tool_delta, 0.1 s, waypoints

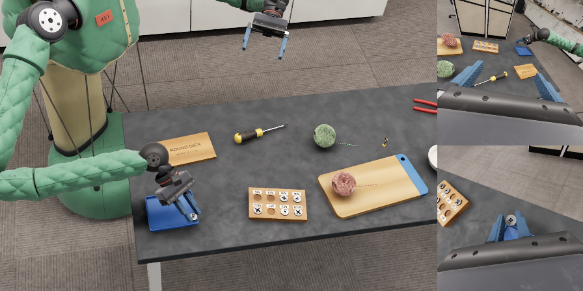R 1 1541 959, 57 65 -51, -67 -1 -75, 24. L 212 1352 1475, -24 34 -91, -97 -7 23, 110. Camera 1611, 4 78 62, 100 -5 0

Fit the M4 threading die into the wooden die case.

R526400524511500490476 L500501499500500500500
